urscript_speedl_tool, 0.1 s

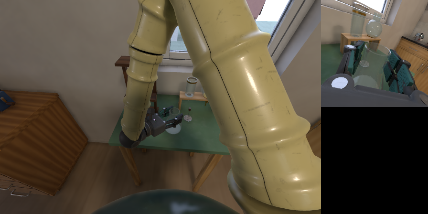R 67 428 415, 80 8 60, 60 0 -80, 55. Camera 1359, 0 67 74, 100 0 0

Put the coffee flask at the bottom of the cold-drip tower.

speedl(in_tool([0.008, -0.047, -0.052, 0.22, 0.00, -0.02]), a=5)
rq_move(156)
